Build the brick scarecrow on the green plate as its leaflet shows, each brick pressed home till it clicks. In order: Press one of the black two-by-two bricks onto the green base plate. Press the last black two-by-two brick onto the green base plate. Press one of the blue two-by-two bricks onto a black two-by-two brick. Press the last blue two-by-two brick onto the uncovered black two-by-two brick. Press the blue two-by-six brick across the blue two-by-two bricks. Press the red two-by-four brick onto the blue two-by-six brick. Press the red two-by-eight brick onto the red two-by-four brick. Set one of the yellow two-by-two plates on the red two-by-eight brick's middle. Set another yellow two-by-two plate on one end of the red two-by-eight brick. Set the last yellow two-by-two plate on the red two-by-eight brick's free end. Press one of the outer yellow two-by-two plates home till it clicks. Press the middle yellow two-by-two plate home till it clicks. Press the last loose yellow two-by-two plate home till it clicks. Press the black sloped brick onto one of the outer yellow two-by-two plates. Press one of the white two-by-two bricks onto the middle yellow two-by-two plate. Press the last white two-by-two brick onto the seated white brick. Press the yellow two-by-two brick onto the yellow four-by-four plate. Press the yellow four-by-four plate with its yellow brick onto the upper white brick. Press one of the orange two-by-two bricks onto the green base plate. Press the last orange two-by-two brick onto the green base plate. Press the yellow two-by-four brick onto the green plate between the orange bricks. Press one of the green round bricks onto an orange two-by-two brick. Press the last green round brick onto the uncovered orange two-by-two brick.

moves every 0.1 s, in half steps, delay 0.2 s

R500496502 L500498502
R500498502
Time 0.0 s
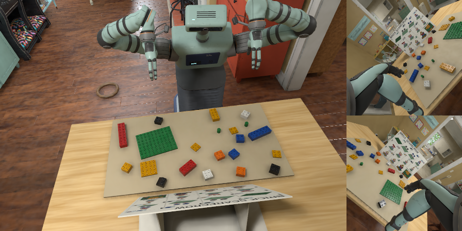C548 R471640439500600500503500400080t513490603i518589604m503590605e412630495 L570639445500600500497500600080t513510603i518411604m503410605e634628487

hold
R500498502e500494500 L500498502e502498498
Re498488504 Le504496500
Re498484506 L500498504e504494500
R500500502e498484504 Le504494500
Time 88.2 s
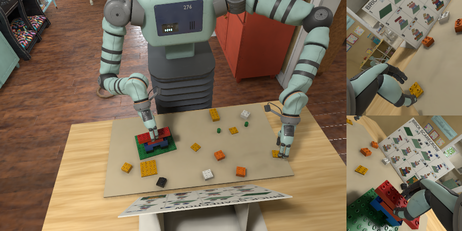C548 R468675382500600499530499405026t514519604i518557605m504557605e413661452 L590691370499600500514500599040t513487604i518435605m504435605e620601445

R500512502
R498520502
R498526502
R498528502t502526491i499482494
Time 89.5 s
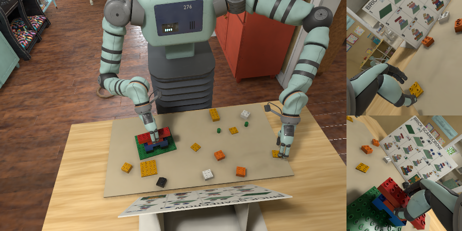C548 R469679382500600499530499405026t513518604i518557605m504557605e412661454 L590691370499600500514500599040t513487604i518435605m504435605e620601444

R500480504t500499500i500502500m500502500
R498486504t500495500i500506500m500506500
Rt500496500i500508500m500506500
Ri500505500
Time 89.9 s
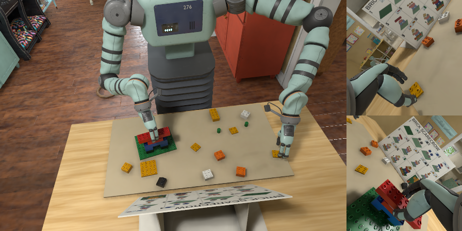C548 R469676382500600500530500404031t513516604i518559605m504560605e413661453 L590691370499600500514500599040t513487604i518435605m504435605e620601445

hold
Rt500505500i500496500m499497500
Rt500510500i500491500m499491500
R500496500t500504500i500498500m500499500
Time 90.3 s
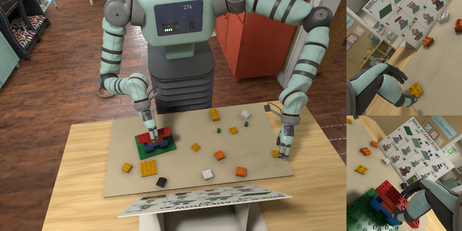C548 R468675383500600500530500404041t513512604i518566605m504565605e413661453 L590691370499600500514500599040t513487604i518435605m504435605e620601445

Rt501513498i500492499m500496499
Rt502522493i499487496m500494497
Rt502528490i499482494m500490497
hold
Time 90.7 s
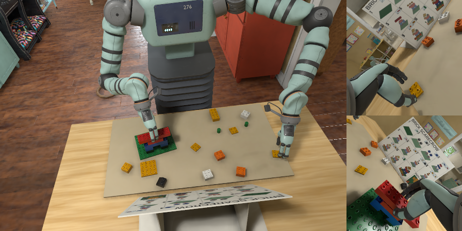C548 R469675382500600500530500404031t513518605i518561606m503561605e413661452 L590691370499600500514500599040t513487604i518435605m504435605e620601445

Rt502527490i500480494m501489497
hold
R498498502
R498502502
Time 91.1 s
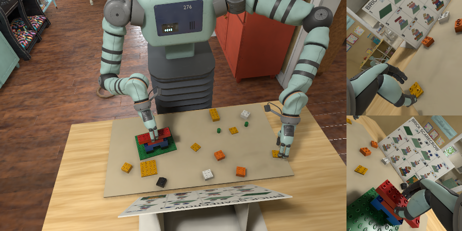C548 R469675382500600500530500404026t513521604i517559605m503560605e413661452 L590691370499600500514500599040t513487604i518435605m504435605e620601445

R498510502
R498520502t503527490i499483494m500491497
R498528502
R498532502
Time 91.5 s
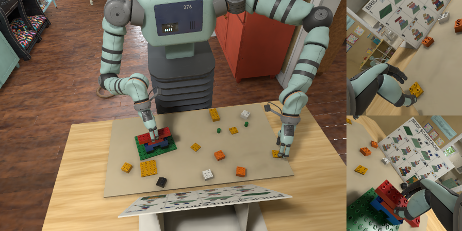C548 R469675382500600499530499404025t513520604i518558605m504559605e413661453 L590691370499600500514500599040t513487604i518435605m504435605e620601445

R498524502
R498514502
Rt503528489
hold
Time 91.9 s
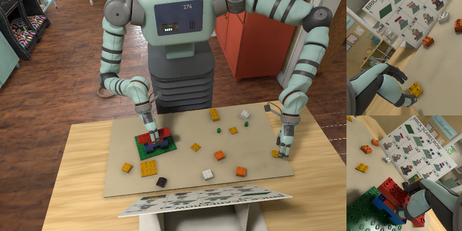C548 R469679382500600499530499404025t512520604i519558605m504559604e413662454 L590691370499600500514500599040t513487604i518435605m504435605e620601444

Rt502522493i499487496m500493498
R498502502t501508498i499495499m500498499
R498496502t500499500i500501500m500501500
R500490500t500499500i500501500m500501500
R500484502500498500500t500499500i500502500m500502500
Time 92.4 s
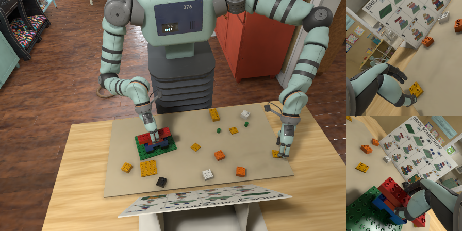C548 R469679382500600499530499404026t512520604i519558605m504559604e413662454 L590691370499600500514500599040t513487604i518435605m504435605e620601444

R500478502500496500500t500499500i500502500m500502500
R498478502500496500500t500494500i500505500m500505500
R498486502i500506500m500505500
Ri499504500m500503500
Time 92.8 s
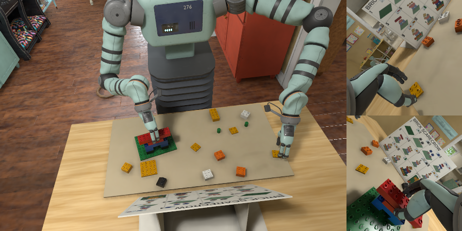C548 R469676382500600500531500405031t512517604i519561605m504562605e413661453 L590691370499600500514500599040t513487604i518435605m504435605e620601445

Rt501499500
hold
Rt500504500i500498500m500498500
Rt500509500i500492500m500493500
Rt500506501i500493501m500494501
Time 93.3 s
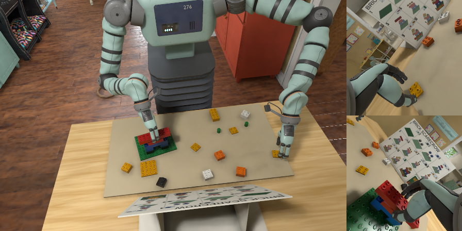C548 R469675382500600500532500405041t513512604i518566605m504566605e413661452 L590691370499600500514500599040t513487604i518435605m504435605e620601445

Rt501508499i500496500m500498500
Rt501517496i500490498m500496499
Rt502527490i499484495m500492497
Rt503526490i499483494m500491497
